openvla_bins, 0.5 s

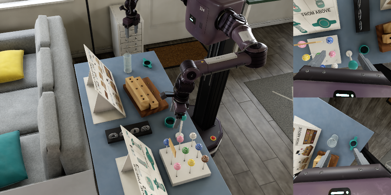R -95 -410 1777, -2 70 72, 64 -54 54, 70. L 132 98 1347, -17 73 67, -7 -68 73, 100. Base. Camera 1257, 2 -70 -71

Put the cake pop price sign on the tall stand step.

128 128 128 128 128 128 162 125 189 68 130 96 108 231 128 128 128
